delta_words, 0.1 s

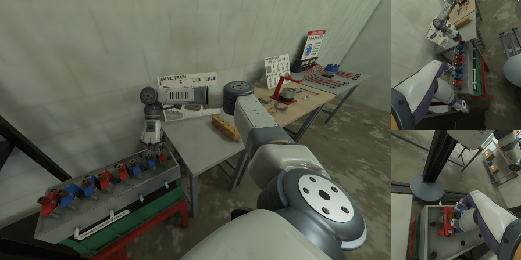R -155 428 370, 0 100 1, -1 1 -100, 4, tips 13 32 124, 16 58 125, 7 44 67, -10 40 59, -21 40 54. L -449 230 9, 0 100 1, -50 1 -87, 96, tips 15 12 123, 21 -106 124, 4 -106 125, -13 -107 122, -28 -104 102. Base. Head -40 40. Camera 550, 0 64 76, 100 0 0

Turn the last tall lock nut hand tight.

R right 1 away 1 cw 26 close 4t503514496i502483493m500500498r500501499l500501499 L right 0 tipaway 0 B500500500
